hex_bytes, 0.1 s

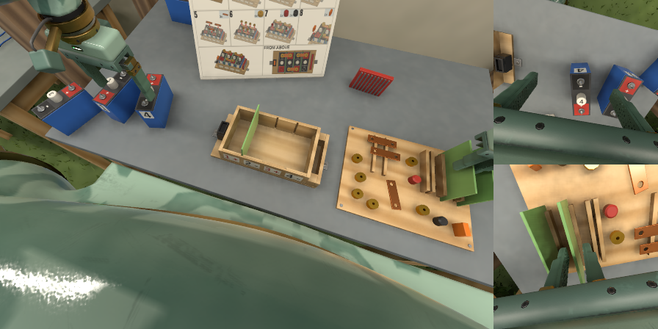R 518 425 169, 0 100 0, -95 0 32, 22. L -263 324 314, 0 100 0, -95 0 32, 110. Base. Head 19 68. Camera 497, 0 92 38, 100 0 0

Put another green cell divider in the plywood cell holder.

800800800800800800FF0800800800800800800000800800800800800
